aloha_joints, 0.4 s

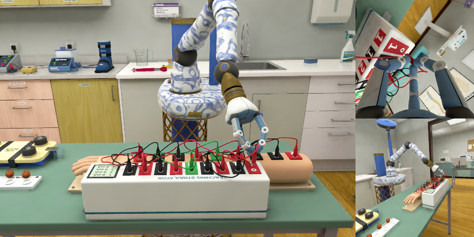R joints -33 45 -26 99 -50 -17 62, 715 164 976, 73 20 -66, 64 16 75, 7, tips 0 -19 146, 7 1 143, -8 1 141. Torso joints 581. Base. Camera 1356 -24 1297, -94 -1 -34, -1 100 -2
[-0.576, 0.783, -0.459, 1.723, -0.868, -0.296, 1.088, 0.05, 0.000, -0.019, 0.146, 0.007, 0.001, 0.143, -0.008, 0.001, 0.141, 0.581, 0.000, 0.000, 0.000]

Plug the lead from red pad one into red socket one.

[-0.587, 0.796, -0.467, 1.720, -0.848, -0.300, 1.081, 0.00, 0.000, -0.019, 0.146, -0.004, -0.001, 0.137, 0.004, -0.002, 0.134, 0.581, 0.000, 0.000, 0.000]
